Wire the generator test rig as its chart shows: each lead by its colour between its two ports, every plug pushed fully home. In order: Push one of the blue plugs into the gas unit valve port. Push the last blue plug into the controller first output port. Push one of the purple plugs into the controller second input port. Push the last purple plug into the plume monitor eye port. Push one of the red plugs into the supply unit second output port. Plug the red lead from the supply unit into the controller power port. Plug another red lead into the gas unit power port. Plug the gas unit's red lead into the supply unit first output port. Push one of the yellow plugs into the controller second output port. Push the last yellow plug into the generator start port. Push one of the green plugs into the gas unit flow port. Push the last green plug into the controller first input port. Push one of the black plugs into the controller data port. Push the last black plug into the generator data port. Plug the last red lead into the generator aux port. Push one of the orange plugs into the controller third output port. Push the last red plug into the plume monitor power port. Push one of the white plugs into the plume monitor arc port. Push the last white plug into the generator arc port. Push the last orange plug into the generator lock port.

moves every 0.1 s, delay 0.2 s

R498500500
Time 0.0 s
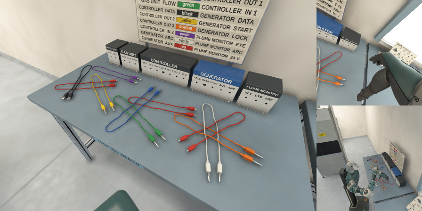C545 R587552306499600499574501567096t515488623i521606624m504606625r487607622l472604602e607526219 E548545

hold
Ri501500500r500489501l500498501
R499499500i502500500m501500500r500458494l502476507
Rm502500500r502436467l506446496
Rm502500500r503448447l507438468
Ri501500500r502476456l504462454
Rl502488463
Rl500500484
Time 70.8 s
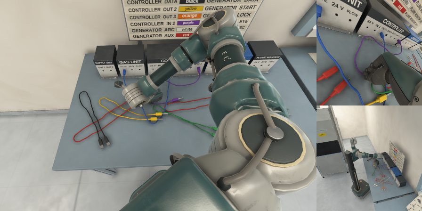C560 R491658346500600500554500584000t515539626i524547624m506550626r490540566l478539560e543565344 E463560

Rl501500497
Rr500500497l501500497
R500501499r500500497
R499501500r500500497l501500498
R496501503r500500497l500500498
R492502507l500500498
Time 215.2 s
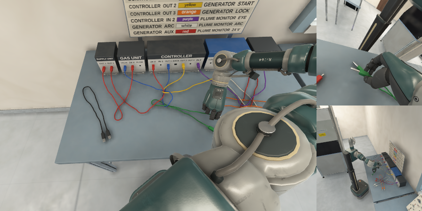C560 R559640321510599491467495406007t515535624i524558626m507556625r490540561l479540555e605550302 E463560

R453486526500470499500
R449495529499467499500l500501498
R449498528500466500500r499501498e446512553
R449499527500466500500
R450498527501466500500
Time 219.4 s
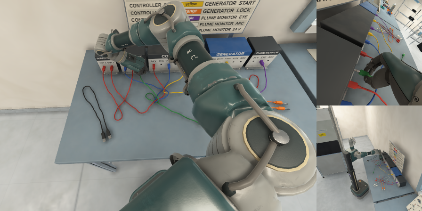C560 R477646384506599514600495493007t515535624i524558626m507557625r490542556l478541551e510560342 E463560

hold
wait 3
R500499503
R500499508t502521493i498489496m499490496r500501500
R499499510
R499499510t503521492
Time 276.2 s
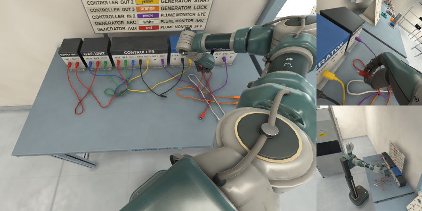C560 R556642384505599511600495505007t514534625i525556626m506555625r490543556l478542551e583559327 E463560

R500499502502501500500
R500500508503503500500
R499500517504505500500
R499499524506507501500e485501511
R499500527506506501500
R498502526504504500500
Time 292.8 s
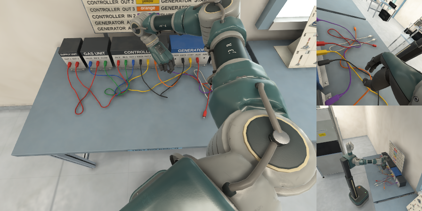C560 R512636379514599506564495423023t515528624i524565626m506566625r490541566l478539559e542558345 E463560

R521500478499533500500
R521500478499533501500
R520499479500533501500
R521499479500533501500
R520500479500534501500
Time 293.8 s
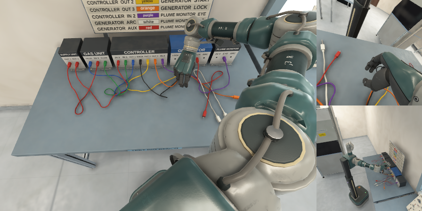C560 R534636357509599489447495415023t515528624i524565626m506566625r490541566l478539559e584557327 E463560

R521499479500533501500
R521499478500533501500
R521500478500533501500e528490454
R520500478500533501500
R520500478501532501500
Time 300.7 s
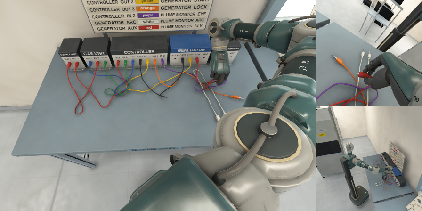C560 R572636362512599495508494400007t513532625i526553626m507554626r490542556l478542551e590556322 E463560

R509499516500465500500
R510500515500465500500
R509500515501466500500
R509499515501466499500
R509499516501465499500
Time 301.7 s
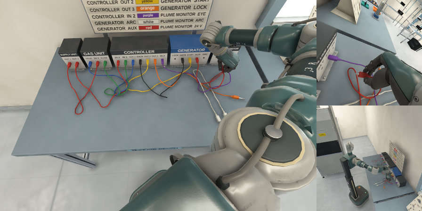C560 R582638381508599510598494480007t513532625i526553626m507554626r490542556l478542551e593555319 E463560

R503507504501489500500
R501503501501495500500t503519494i496490496m499492496r500501499
Rt503516496i496491497m499493497
hold
hold
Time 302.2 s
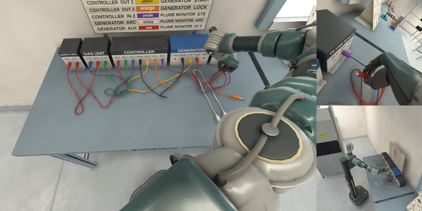C560 R584643385505599512600494505007t513532625i526553626m507554626r490542556l478542551e595555316 E463560

Rt503517495
hold
R501499498
hold
hold
hold
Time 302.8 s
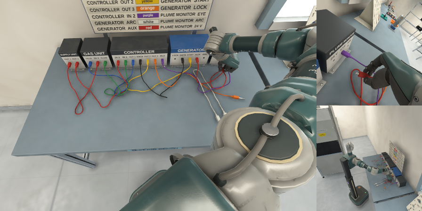C560 R585643385505599512600494505007t514532625i525554627m507554626r490543556l478542551e595555316 E463560

R499499503500502500500
R499499508500506500500
R498499518500511500500
R498499526499514500500
R498500529499512500500e470506526
R498502527500509500500t503518495i497489496m499492496
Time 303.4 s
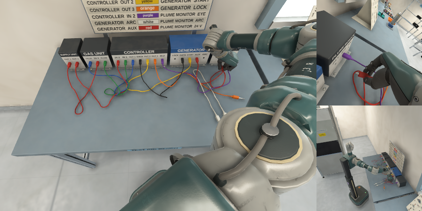C560 R584643389506599512600494496007t514532625i525554627m507554626r490543556l478542551e591556320 E463560

R498504520501505500500t503520494i497488496m499491496
R499507511t503522493m499490495
R500506504t503520494m499491496
R501505500t503518495i496490497m499492497
R500503500
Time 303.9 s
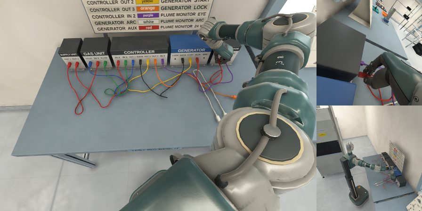C560 R584645401507599510598495482007t513532625i526553626m506554626r490543556l478542551e579560330 E463560

R500500501m500492496
R499499502
R499499502
R500499502
hold
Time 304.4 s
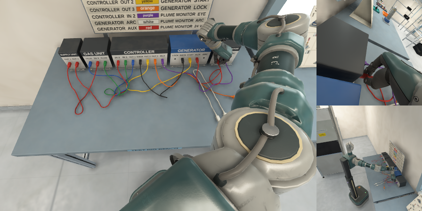C560 R584647403507599510598495482007t513531626i524552626m507553626r490543556l478542551e577561332 E463560

R499499500t505521494i497490496m498492496
Rt505523493i497489496m498491495
Rt505525492m499490495
Ri497489496
R498499500t506526492i497488496m499489495
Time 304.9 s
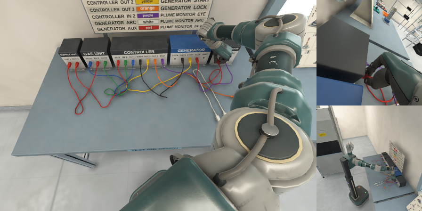C560 R584647404507599510598495482006t511531625i524551626m506553626r490543556l478542551e576561332 E463560

R497499503t506527491i497488495
R495498507i496487495
R494498509m499488494
R492499511
R492499513
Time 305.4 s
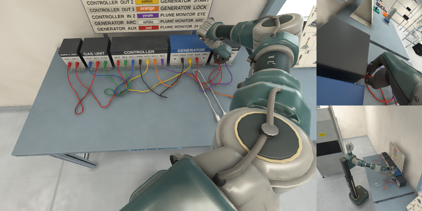C560 R584647405508599509598494482005t509532625i525551626m506555627r490543556l478542551e574562333 E463560

R492499514
R493500511
R495499505
R500499494
R505499487t508511496
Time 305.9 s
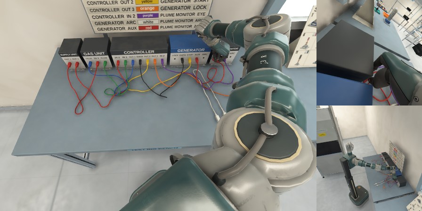C560 R582647409507599509598494482000t506545621i521540622m506554627r490543556l478542551e570563336 E463560

R505499488t507509497i501500500
Rt507511496i500501500
Rt508512495m499487493
Ri500501500
hold
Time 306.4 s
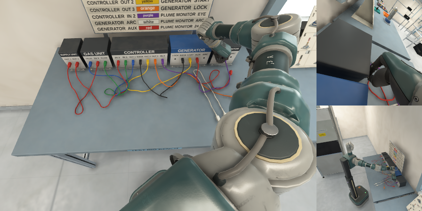C560 R583647406507599510598495482000t509546621i521540622m506554627r490543556l478542551e574562333 E463560

Rt507512496
R500499494t507510496i500502500m498488494
R500499489t507502500i502506502m498492497r500501498l500501498
R501498479500499500500t506496501i503508503m499495498r500501499l500501499
R502498468500498500500i503508503r500500502l500499501
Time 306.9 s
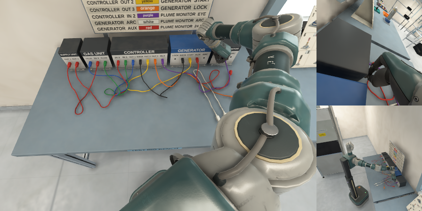C560 R583647405507599510598495482000t509546621i521540622m507554627r490543556l478542551e575562333 E463560

R503497462501493500500m500496498r500499504l501498503
R503495461501487500500r500498504l501498504
R502495468500486500500
R500496479500488500500i503507502r500499502
R500498490500492500500
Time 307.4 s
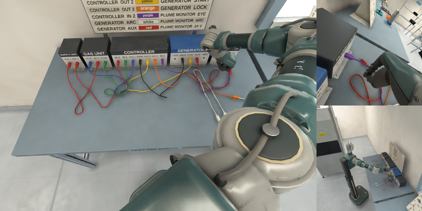C560 R584645388506599512600494496000t510543622i522542623m506553627r490542559l478540553e589557322 E463560

R500499496t504498501l500500501
hold
hold
R501495499500502500500i503506502
R504492499500504500500t504496501i503508503m500499499r500500501l501500501
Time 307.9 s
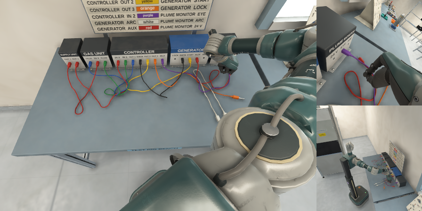C560 R584645384505599513600494505000t511543622i522543623m506553627r490541560l478540555e595555317 E463560

R509491500500507501500t503490501i503515503m500506499r500500502l501499502
R514492502500511501500t503486501i502520502m500513500r500498504l501499504
R520495503500516500500t501488501i501517501m500513500l500499504
R523498503500519500500i500511500r500499503l500500502
R522500503500519500500l500500501
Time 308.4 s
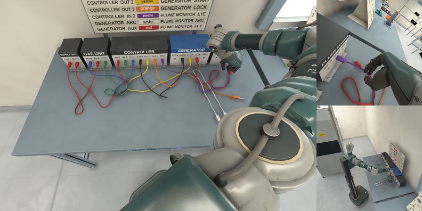C560 R589642386506599512600495492013t514532623i525559626m506561626r490540563l479539558e595555317 E463560

R520501503500517500500
R514502501500512500500i499500500r500501501
R508502500501507500500
R504501499t500501501
hold
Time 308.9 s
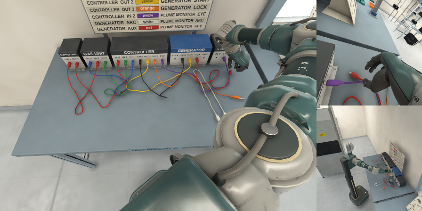C560 R599643387508599509593496463025t515527624i525566626m506566626r490540566l479539559e591557321 E463560

hold
hold
R501499502496502501500
R503499505493504502500
R505502508490506504500
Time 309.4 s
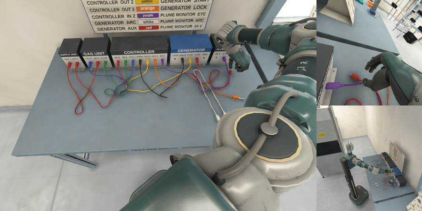C560 R600643388509599509592496462024t515528625i524566626m506566626r490540566l479539559e591557321 E463560

R507506508488507505500
R504512505492505503500
R501516501497502501500
R501516498
R500514497500500500500
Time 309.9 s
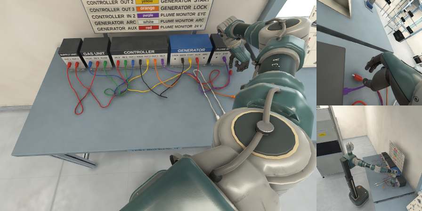C560 R602647391502600492588494454024t515528625i524566626m506566626r490540566l479539559e579562330 E463560

R498509497
R497503498
R495501498
R494501498
R495504498t501500500
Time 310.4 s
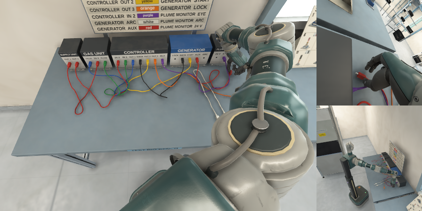C560 R602653391502600492588494454023t515528625i524566626m506566626r490540566l479539559e575567332 E463560

R498507498
R499506498
R499504497t499500500
hold
hold
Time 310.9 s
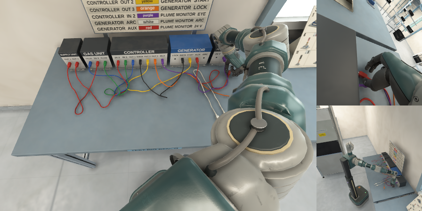C560 R601656391502600492588494454023t516528624i524566626m506566626r490540566l479539559e573568333 E463560

hold
hold
R499500498502500499500
R498501498504501498500
R498501498508501496500
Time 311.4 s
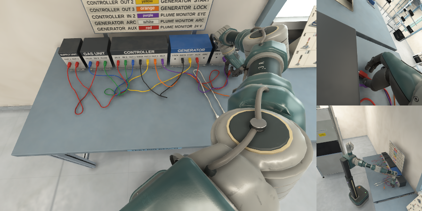C560 R601656391502600492588494454023t515528624i524566626m506566626r490540566l479539559e573569333 E463560

R497501498510502494500
R497501498509502495500
R498501498506501497500t499499499e501497500
R499500498503500498500
hold
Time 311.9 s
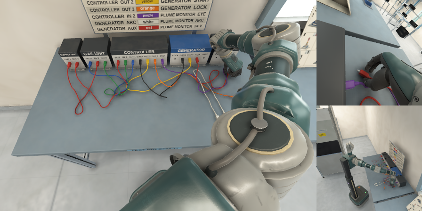C560 R600657391510599506587495450023t515528624i524566626m506566626r490540566l479539559e577566331 E463560

Rt499499500
hold
Rt499499501i499495500m500496500
Rt500502501i499493500m500494500
Rt500503500i500493499m500494499
Rt500504500i500493499m500493499
Rt500504500i500494500m500494500
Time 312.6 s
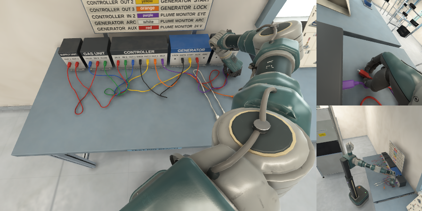C560 R600657391511599508587495450019t515528624i524562626m506563626r490540566l479539559e577565331 E463560

Rm500495500
Rt500498500i500501500m500495500
Rm500494500
Rt500506499i499495499m500498499
R499500499t500513497i499491498m499496497r500500498l500500498
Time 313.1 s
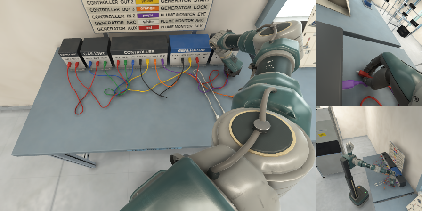C560 R600657391511599507587494450010t515531625i524557626m506555626r490540566l479539559e577565331 E463560

Rt501520494i498488496m499494495r500500497l501500497
Rt501520494i498489496m499492496
R500498498r500500497l501501497
R500492497r500500497
R500483495i497489496l500500498
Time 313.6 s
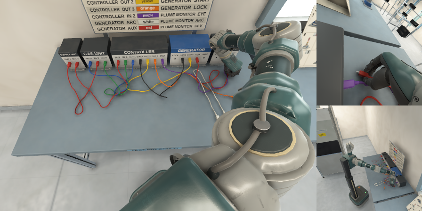C560 R600658392511599507587494450007t515532624i524555626m506554625r490540564l479539557e577565331 E463560

R499468493501499500500r500500497l500500498
R497457491501497500500
R493458490500492500500i497488496m500491496r500501497l500501498
R487468490500486500500
R480485491500479500500
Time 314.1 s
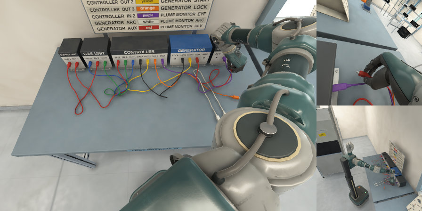C560 R599645389511599509588495452007t514533625i524555626m506554626r490540559l479540554e585559325 E463560

R475499492500475500500t503520493m499491495r499501498l500501499
R475508493500475500500
R479512493500478500500
R485510494500484500500
R491506496500491500500r500501499l500501499
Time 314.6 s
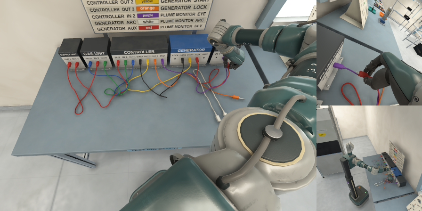C560 R589639386507599512599495488007t514532625i524554626m507554626r490542557l478541552e594555317 E463560

R496502497500496500500
hold
hold
hold
hold
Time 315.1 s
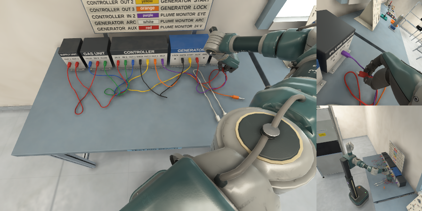C560 R584642385505599513600494505007t514533624i524555626m507554626r490543556l478542551e595555316 E463560

hold
hold
hold
hold
hold
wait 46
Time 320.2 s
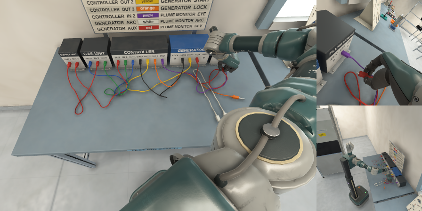C560 R584642385505599513600495505007t514533624i524555626m507554626r490543556l478542551e596555316 E463560

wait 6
R500499502499502500500
R500499506499504500500
R499499512498508500500
R499500518498511500500
R498502523498511500500
R498505525498509499500
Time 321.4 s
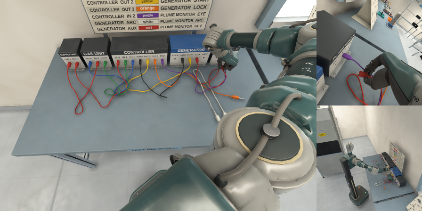C560 R584642389506599510600495496007t514533624i524555626m507554626r490543556l478542551e592556319 E463560

R498506524499506499500
R499507520e475507517
R500506513e482504511
R500503508
hold
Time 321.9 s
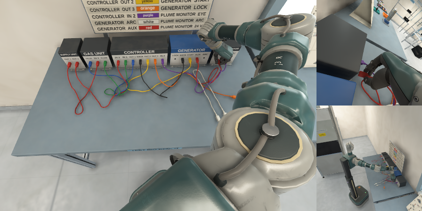C560 R584646401507600506599494485007t514533624i524555626m507554625r490543556l478542551e579560330 E463560

hold
hold
R499499499
R499499500
R499499501
R500499501
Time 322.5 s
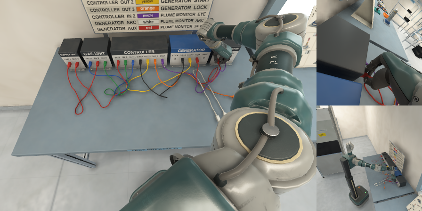C560 R584647403507599507599494485007t514533624i524555626m507554625r490543556l478542551e576561332 E463560

R500500501
hold
R499499500
hold
hold
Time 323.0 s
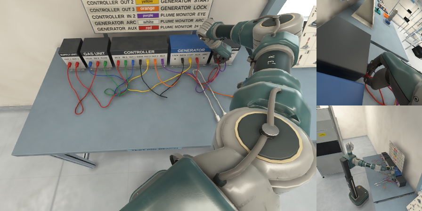C560 R584647404507600507599494485006t514533624i524555626m507554625r490543556l478542551e575561333 E463560

R498499501t503522493i497487495m498490495
R497499503t503523492i497486495m498489495
R497499503t504524492
Ri496486494m499488494
Rr500501500
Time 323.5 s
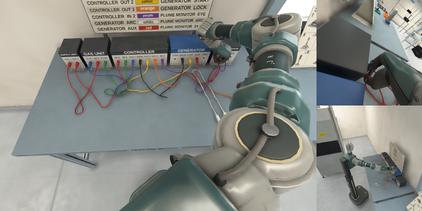C560 R583647405507600507599494485006t513533624i525555627m506554625r490543556l478542551e574562334 E463560

Rt504524491
hold
R497499503
R497499505
hold
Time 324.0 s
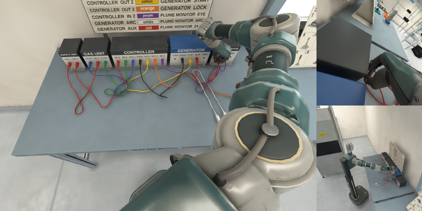C560 R583647405508600506599494484006t513533625i526554626m506554626r490543556l478542551e573562334 E463560

hold
hold
R496499505
R495499507
R495499507
hold
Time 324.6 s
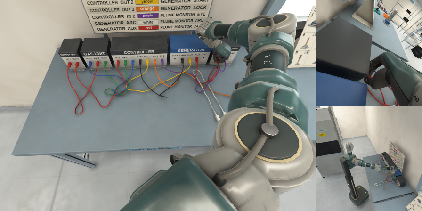C560 R583647406508600506599493484006t512533624i526554626m506554626r490543556l478542551e572562335 E463560

hold
hold
R496500504
R495500505
hold
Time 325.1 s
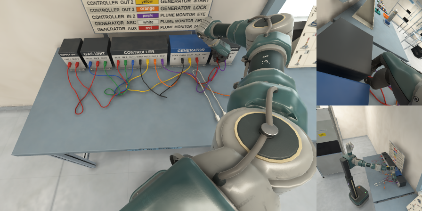C560 R583647407508600506599493484006t513534624i526555626m506554626r490543556l478542551e571563335 E463560

R495500504
R496500501
R497500497
R497500497
hold
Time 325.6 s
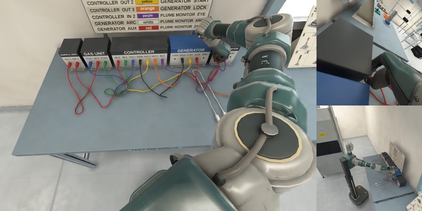C560 R583647407508599506599493484006t513534624i526555626m506554626r490543556l478542551e571563335 E463560

hold
R497499499t503521493i495487495m499490495r500500501l501499501
R497498498t502511496i497496497m499498497r500499502
R497494496t502499499i499507499m500508499r500499505l501497505
R499489492t501494500i500510500m500511500r500498505l501498508
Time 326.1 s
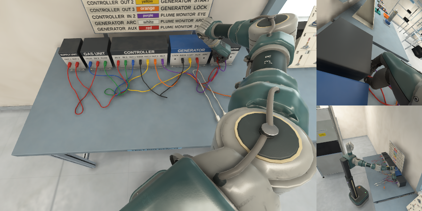C560 R583647406508599507599493484006t514534624i525555627m507554626r490543556l478542551e573562334 E463560

R500480485500502500500t501492500i500509499m500510500r500499504
R501475479500506501500i499506499
R500479475500512501500t500498500i499501499m500502500r500500502l500500502
R499486473500519500500r500500502
R497493472500527500500m500499500r500500502
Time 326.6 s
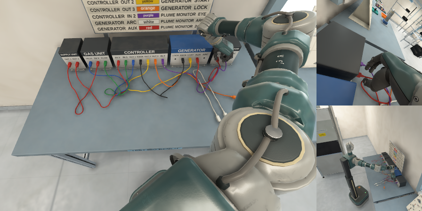C560 R583640401507600507598494481024t515527624i524566625m506566625r490541562l479539559e580558330 E463560

R497498470500533500500r500500502
R497500468500535500500
R498500467500535500500r500499501
R498499467500535500500r500499501
R497499467500536500500
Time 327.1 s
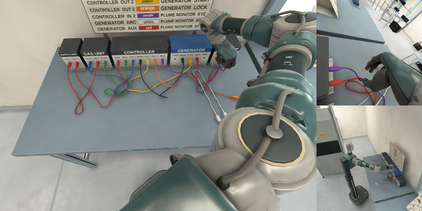C560 R582636386510599503577495436023t515527624i523566625m506566625r490541565l479539560e582558328 E463560

R497500467500536500500
R498501468500535500500
R498500468500535500500
R498500468500536500500
R498500467500536500500
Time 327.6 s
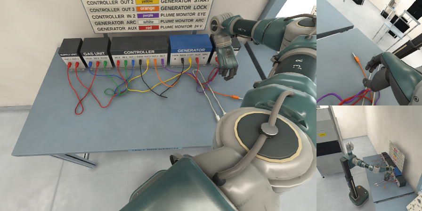C560 R581636369511599497522495403023t515527624i523566625m506566625r490540566l479539560e588557323 E463560

R498500467500536500500
R498500468500536500500
R498500468500536500500e523491470
R498500467500536500500e523492465
R498500468500535501500e522491462
